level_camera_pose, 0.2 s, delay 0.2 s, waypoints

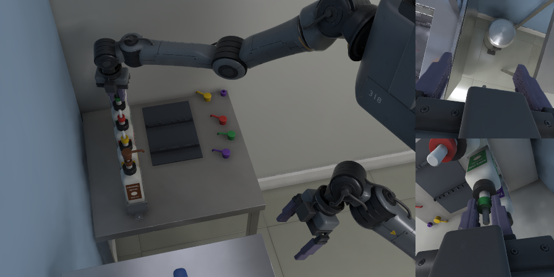R -282 1237 1163, 1 99 15, -100 0 9, 22. L 202 1119 603, -47 87 -16, -31 0 95, 94. Base. Camera 2243, 0 78 62, 100 0 0
R430809541501599515400500509022 L551780401453587484469500595094 B500500500

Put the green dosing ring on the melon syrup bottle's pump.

R430811541502599515400500509038
